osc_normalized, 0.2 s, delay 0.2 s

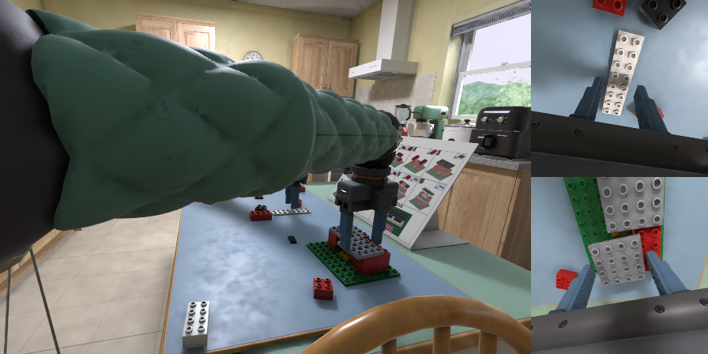R 900 139 78, 0 0 -100, 87 49 0, 69. L 756 443 46, 0 0 -100, -37 93 0, 42. Camera 761 -355 309, -11 97 -22, 99 12 3

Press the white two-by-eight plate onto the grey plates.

[-0.001, 0.002, 0.000, 0.000, 0.004, 0.000, 0.47, 0.000, 0.000, 0.000, 0.000, 0.000, 0.000, 0.24]
